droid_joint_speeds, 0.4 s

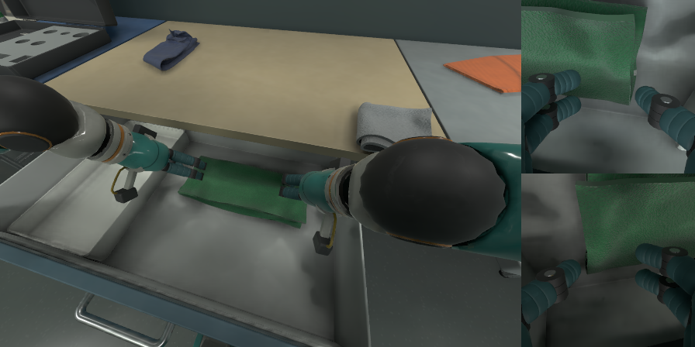R joints 52 35 -82 113 17 -71 4, 374 -24 63, 45 21 -87, -10 98 18, 43, tips 0 -31 145, 12 29 146, -12 30 146. L joints 14 58 -42 120 -153 54 146, 370 241 60, 45 -20 -87, 10 98 -17, 43, tips 0 30 145, 12 -30 147, -12 -30 146. Torso joints 478. Base. Head 15 54. Camera 179 19 373, 57 15 -81, 26 -97 0

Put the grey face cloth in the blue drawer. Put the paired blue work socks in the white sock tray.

[0.44, 0.12, 0.30, 0.28, 1.22, -0.54, -0.24, 0.65, 0.000, 0.000, 0.000, 0.000, 0.000, 0.000, 0.000, 0.000, 0.000, 0.59, 0.35, 0.08, 0.32, 1.08, 0.94, -0.04, 0.65, 0.000, 0.000, 0.000, 0.000, 0.000, 0.000, 0.000, 0.000, 0.000, 0.000, 0.000, 0.000, 0.000, 0.00, 0.00]
